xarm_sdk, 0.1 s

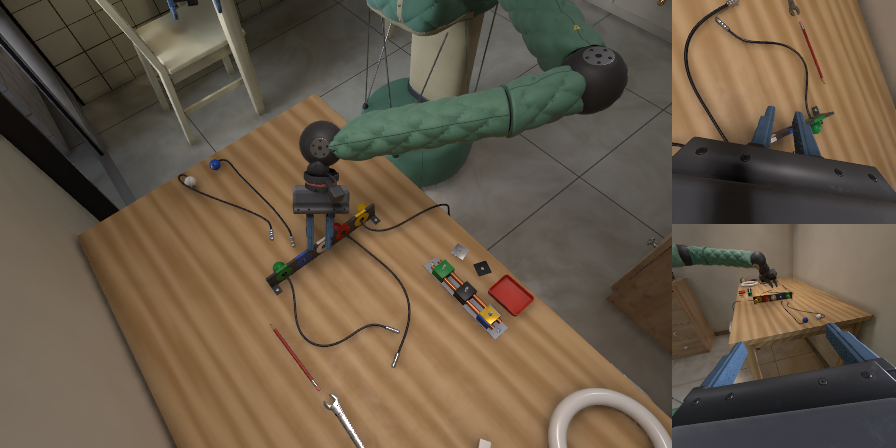R 681 -247 948, 35 92 -16, 93 -32 18, 110. L 888 505 852, 50 39 -77, 78 -59 21, 26. Camera 1080 892 1642, -27 -43 -86, -74 66 -10
right.set_servo_cartesian([680.8, -246.7, 948.5, 130.4, -76.2, 119.8])
right.set_gripper_position(850)
left.set_servo_cartesian([887.5, 504.6, 851.5, 164.6, -36.9, 62.4])
left.set_gripper_position(199)

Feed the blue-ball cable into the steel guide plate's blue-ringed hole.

right.set_servo_cartesian([680.4, -247.2, 947.7, 130.5, -76.1, 119.8])
left.set_servo_cartesian([885.7, 448.1, 850.8, 169.9, -42.2, 63.5])
